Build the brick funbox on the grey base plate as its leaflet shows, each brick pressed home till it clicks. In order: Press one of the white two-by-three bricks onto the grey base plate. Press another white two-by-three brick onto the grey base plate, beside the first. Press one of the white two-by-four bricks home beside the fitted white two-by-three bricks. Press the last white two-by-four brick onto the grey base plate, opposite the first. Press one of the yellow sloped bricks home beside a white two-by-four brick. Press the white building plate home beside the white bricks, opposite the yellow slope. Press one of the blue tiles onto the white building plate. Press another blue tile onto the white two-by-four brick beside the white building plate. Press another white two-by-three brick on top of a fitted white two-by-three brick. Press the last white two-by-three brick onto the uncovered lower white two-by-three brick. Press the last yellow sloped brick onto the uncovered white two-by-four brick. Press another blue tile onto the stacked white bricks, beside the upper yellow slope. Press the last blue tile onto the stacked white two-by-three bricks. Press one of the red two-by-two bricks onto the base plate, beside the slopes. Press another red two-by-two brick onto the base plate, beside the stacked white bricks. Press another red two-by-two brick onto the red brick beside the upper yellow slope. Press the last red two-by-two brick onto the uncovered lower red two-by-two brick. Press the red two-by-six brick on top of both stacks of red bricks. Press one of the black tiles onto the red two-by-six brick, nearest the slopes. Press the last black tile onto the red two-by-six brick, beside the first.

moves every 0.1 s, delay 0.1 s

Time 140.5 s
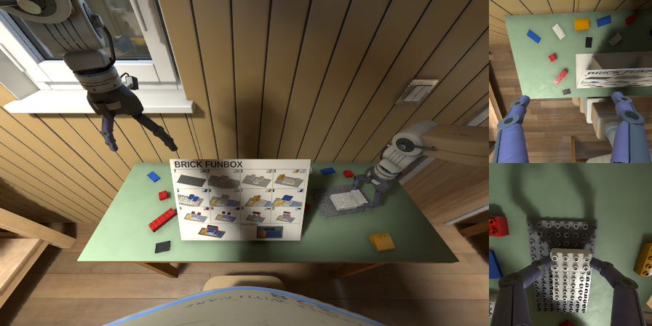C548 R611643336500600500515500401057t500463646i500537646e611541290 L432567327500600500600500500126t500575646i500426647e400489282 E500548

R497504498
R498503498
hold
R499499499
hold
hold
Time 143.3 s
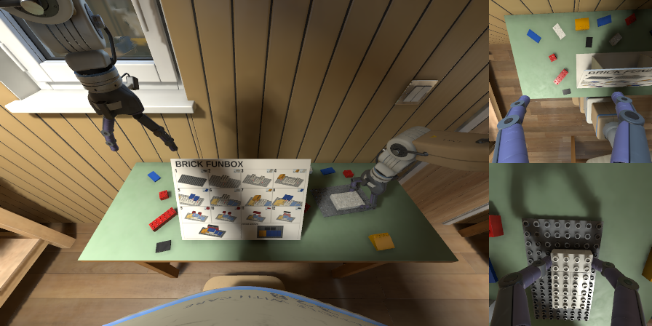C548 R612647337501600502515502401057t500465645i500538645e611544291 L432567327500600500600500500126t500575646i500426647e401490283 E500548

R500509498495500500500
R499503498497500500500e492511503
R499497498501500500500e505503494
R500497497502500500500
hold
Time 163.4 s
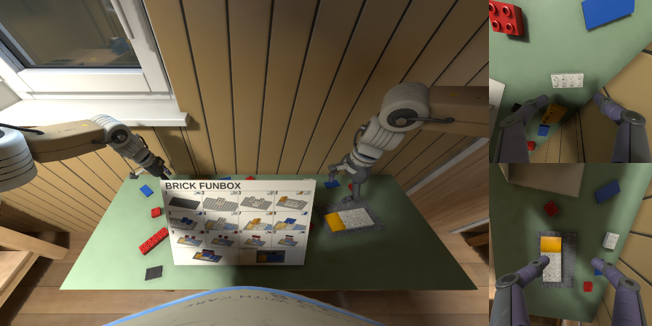C548 R575616327500600500485500599066t500458646i500541646e609526291 L419642353521597515442500582067t500542646i500459647e391548295 E500548

L499515496t500495500i500505500
L500512497t500495500i500505500
L500507498t500495500i500505500
Lt500495500i500505500
Lt500495500i500505500
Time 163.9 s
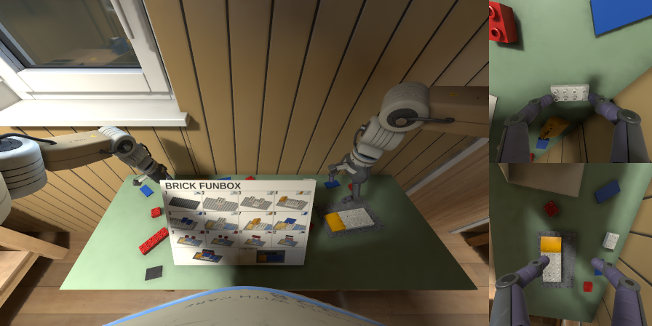C548 R575616327500600500485500599066t500458646i500541646e609526291 L418648352521597515442500582053t500535646i500465647e392552295 E500548

Lt500495500i500505500
Lt500495500i500505500
Lt500494500i500501500
Lt500494500
Lt500499499
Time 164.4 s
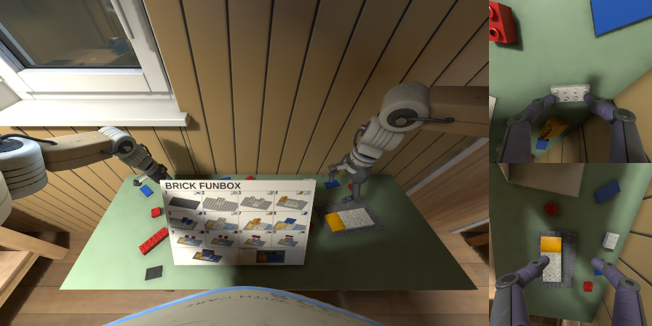C548 R575616327500600500485500599066t500458646i500541646e609526291 L418648352521597515442500582044t500528647i500468647e392552295 E500548

Lt500496498i500508498
Lt500493498i500513497
Lt500491497i500516496
Lt500495499i500509498
Lt500495499i500509498
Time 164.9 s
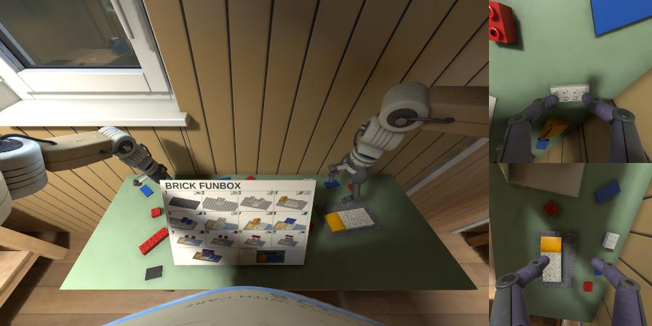C548 R575616327500600500485500599066t500458646i500541646e609526291 L418648352521597515442500582038t500526645i500471646e392552295 E500548

Lt500494499i500510498
L500499495t500493498i500512497
L500499490t500492498i500513497
L500499482t500493498i500510498
L500499474t500494498i500509498e483496491
L500499473t500493498i500510498
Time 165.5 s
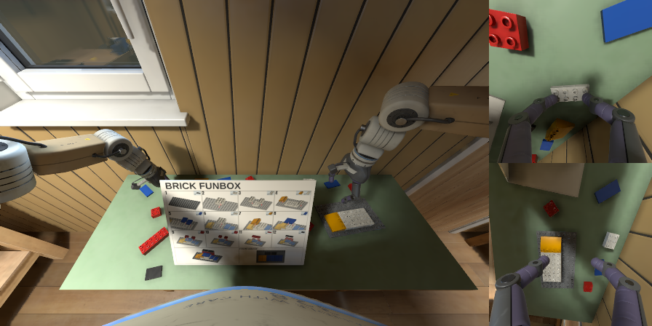C548 R575616327500600500485500599066t500458646i500541646e609526291 L418648346520597515442499582035t500525645i500473646e385550292 E500548

L500500479
L500499487t500495500i500507499
L500499494
Lt500499501i500500501
L501499498i500501500
Lt500498500i500502500
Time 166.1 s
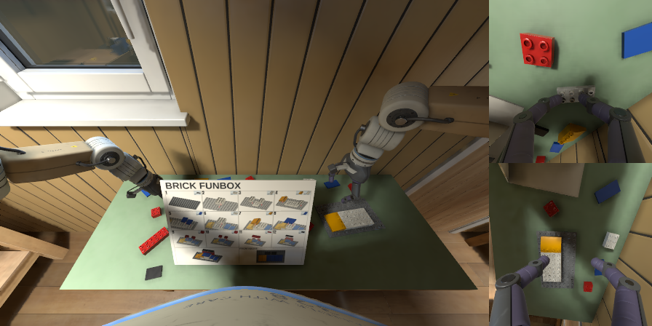C548 R575616327500600500485500599066t500458646i500541646e609526291 L418648340521597515442500582024t500520645i500480645e381550289 E500548

Lt500497499i500504499
Lt500499500i500501500
L500498499t500510501i500491501
Lt500521501i500479501
L500497499t500524501i500476501
L500496499t500517500
L500493499
L500490499
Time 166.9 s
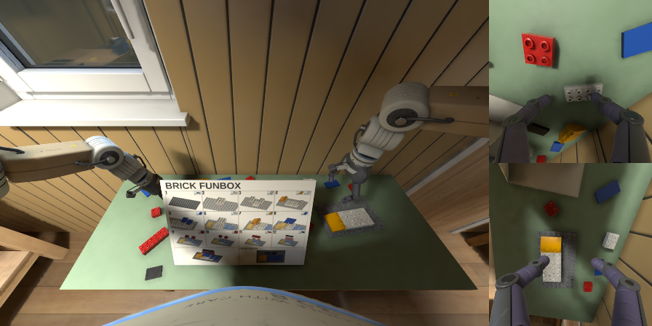C548 R575616327500600500485500599066t500458646i500541646e609526291 L418647340521597515442500582070t500544646i500457647e381549289 E500548

L500486499
L501485499498500503500
L502486499494500509500
L503489500491500513500
L503491501490500514500
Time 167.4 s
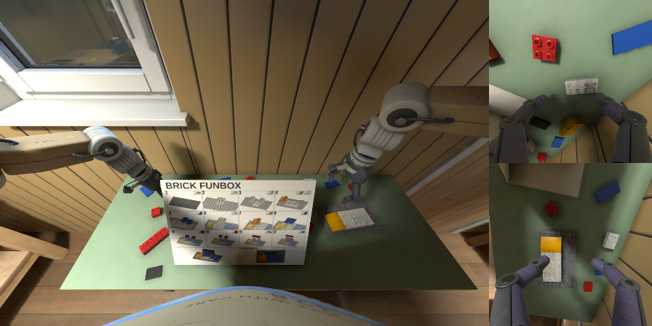C548 R575616327500600500485500599066t500458646i500541646e609526291 L419641340513599510442500582073t500545646i500456647e387544294 E500548

L502493500492500512500
hold
L500498499499500502500
hold
hold
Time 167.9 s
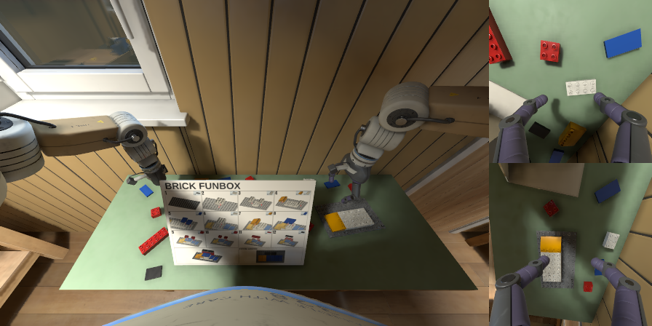C548 R575616327500600500485500599066t500458646i500541646e609525291 L419639340500600500442500582073t500545646i500456647e395543298 E500548

hold
hold
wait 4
L497496503500499500500t500497500i500504500
L494494507500497500500t500494500i500509500
L493497509500496500500t500498500i500503500
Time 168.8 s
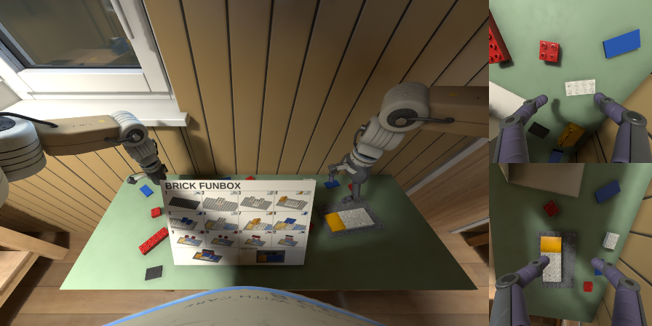C548 R575616327500600500485500599066t500458646i500541646e609526291 L418639341500600500441500581071t500544646i500457647e396543299 E500548

L493501509500496500500t500501500i500498500
L496502505
hold
hold
hold
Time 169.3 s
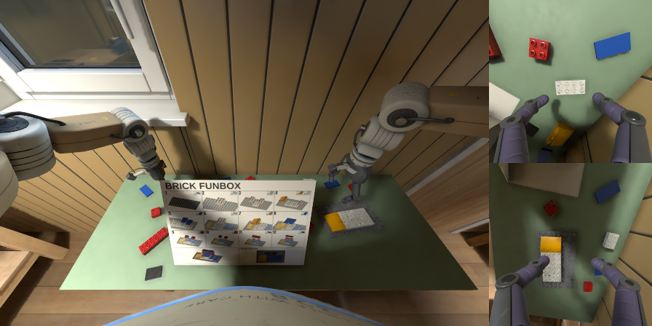C548 R575616327500600500485500599066t500458646i500541646e609525291 L416639345500600500438500578070t500544646i500457647e399544300 E500548

hold
hold
L499499498
hold
hold
L500499498
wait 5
L500506498t500495500i500505500
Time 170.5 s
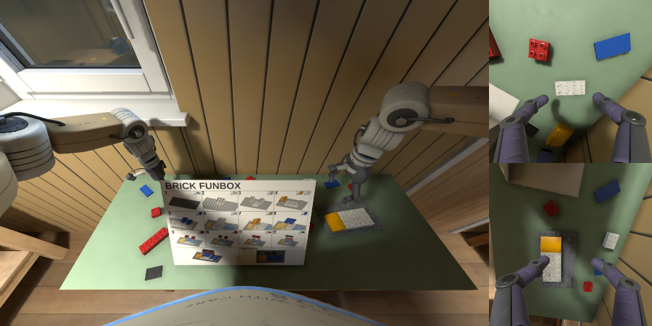C548 R575616327500600500485500599066t500458646i500541646e609525291 L415639345500600500438500578070t500544646i500457647e399544300 E500548

L500513498500499500500
L500516498t500495500i500505500
L501515499t500495500i500505500
L500512498t500495500i500505500
L500507499t500495500i500505500
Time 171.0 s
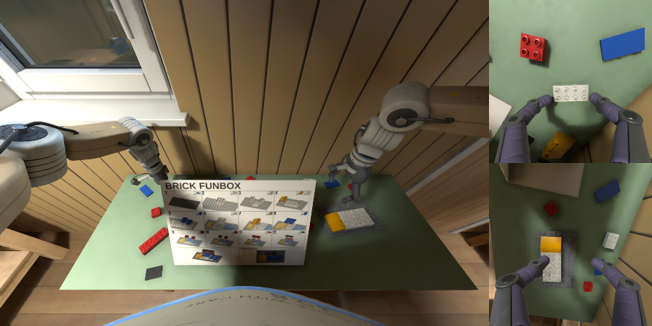C548 R575616327500600500485500599066t500458646i500541646e609526291 L416648345500600499437500578056t500536646i500463647e402549300 E500548

Lt500495500i500505500
Lt500495500i500505500
Lt500495500i500505500
Lt500495500i500505500
L499499498t500495500i500501500
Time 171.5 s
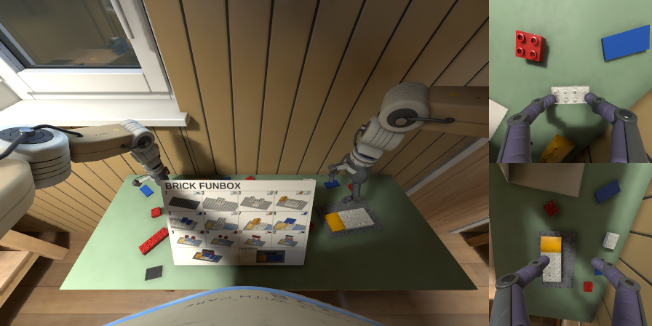C548 R575616327500600500485500599066t500458646i500541646e609526291 L416648345500600500437500578042t500529646i500470647e402550300 E500548

Lt500495500i500499500
Lt500494500
Lt500494500
Lt500494500
Lt500493499
Lt500493499i500501500
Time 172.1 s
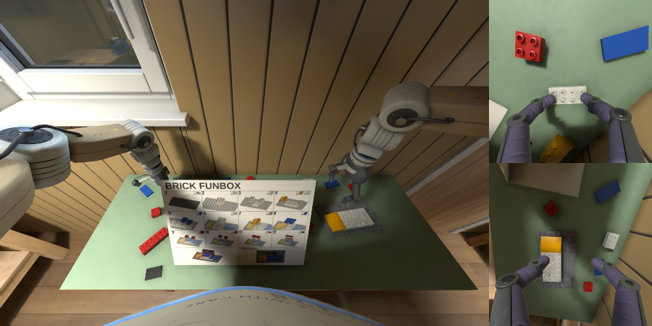C548 R575616327500600500485500599066t500458646i500541646e609526291 L415648345500600500437500578040t500523647i500467647e402550300 E500548

Lt500497499i500502500
Lt500495498i500508499
Lt500492497i500513497
L500499498t500491497i500514497
L500498498t500491497i500515497
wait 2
L500497498
L500496498
L500495498
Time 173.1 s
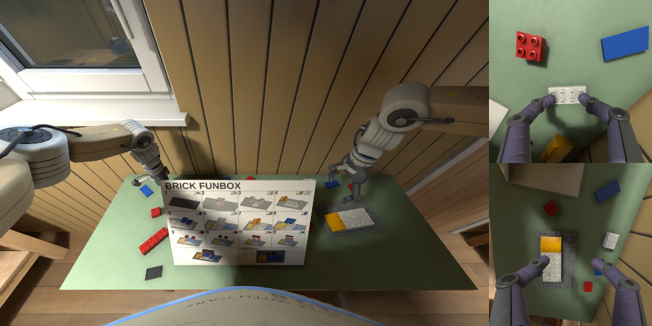C548 R575616327500600500485500599066t500458646i500541646e609525291 L416648345500600500437500578036t500520646i500468647e402549300 E500548

L500493498
L500490498
L500486498
L501482498
L510480496
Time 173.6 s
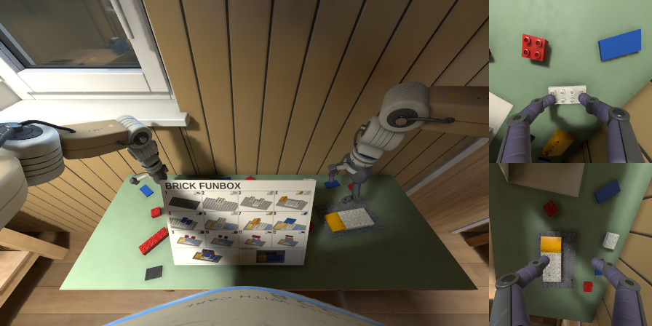C548 R575616327500600500485500599066t500458646i500541646e609525291 L416643345500600500437500578036t500520646i500468647e399546300 E500548

L521481492
L536484489
L548488486
L552492485e525497507
L546495486e527499508
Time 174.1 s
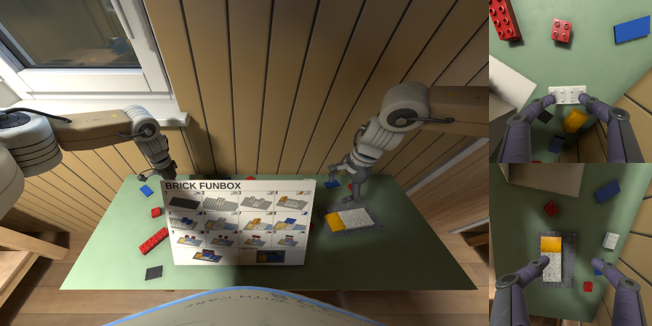C548 R575616327500600500485500599066t500458646i500541646e609526291 L433635340500600500437499578036t500520646i500468647e405542302 E500548

L536497489e524501506
L523498492e516503503
L510499496e509501501
L502499498500500499500
hold
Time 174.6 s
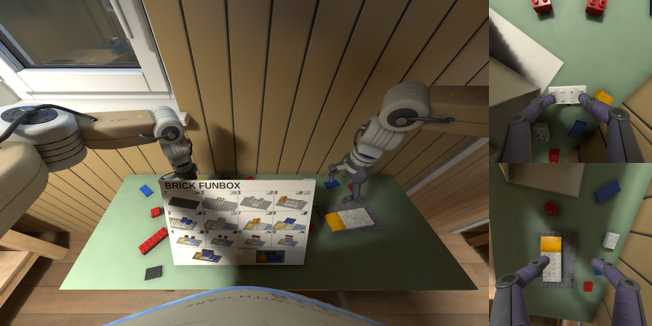C548 R575616327500600500485500599066t500458646i500541646e608526291 L447635337500600500437500578036t500520646i500468647e411542304 E500548

hold
hold
hold
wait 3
L499498499 B501496496
B502485485
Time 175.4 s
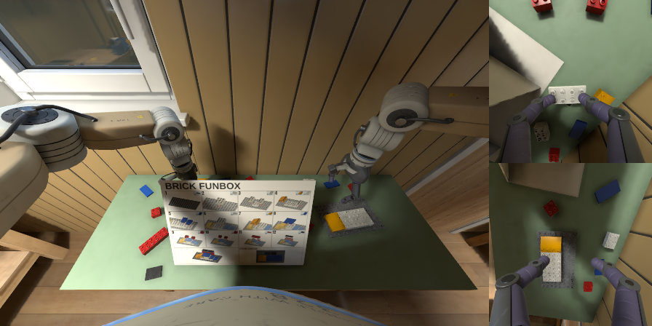C548 R575616327500600500485500599066t500458646i500541646e609526291 L447635337500600500437500578036t500520646i500468647e412542304 E500548

B503471471
B504457458
B505449450
B505446447
B504447447
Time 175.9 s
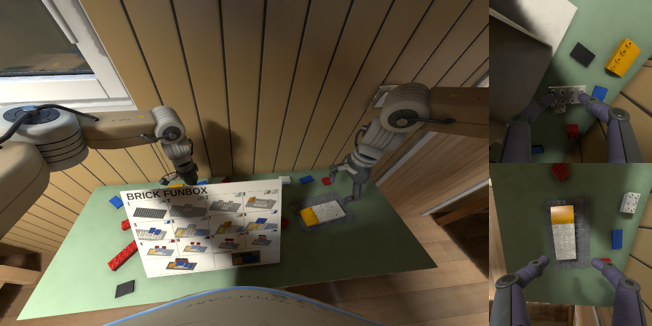C548 R576616327500600500485500599066t500458646i500541646e613526288 L447635337500600500437500578036t500520646i500468647e416542305 E500548

B504455455
B504466467
B502482482
B502490490
B506484484
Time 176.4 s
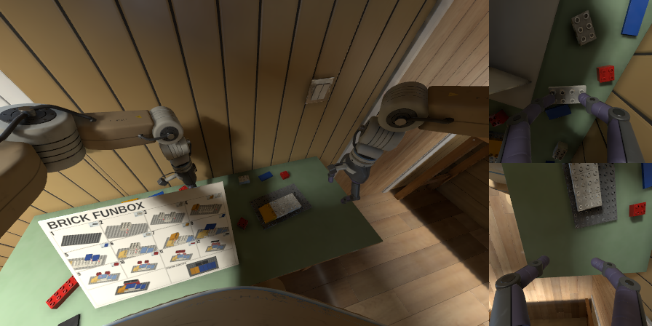C548 R573616327500600500485500599066t500458646i500541646e607525291 L445634337500600500437500578036t500520646i500468647e409542304 E500548

B511472471
B515460460
B518452452
B519449448
B518451450
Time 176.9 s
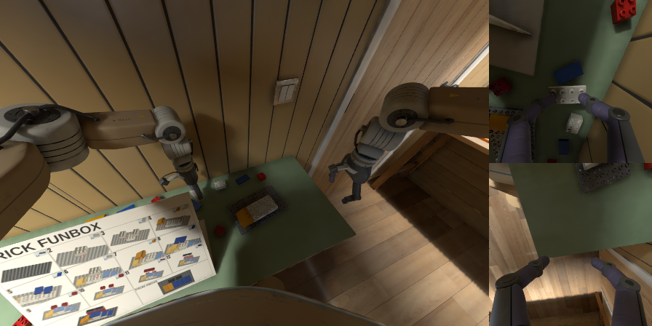C548 R575617327500600500485500599066t500458646i500541646e612526289 L447635337500600500437500578036t500520646i500468647e415542306 E500548

B516456456
B512467467
B507482481
hold
hold
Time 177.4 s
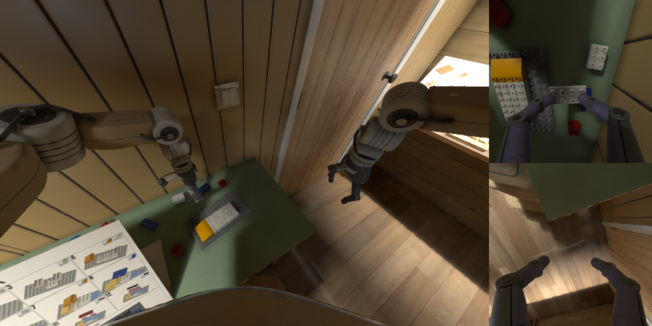C548 R574616326500600500485500599066t500458646i500541646e606525290 L446634336500600500437500578036t500520646i500468647e408542303 E500548

hold
L502499499
hold
hold
hold
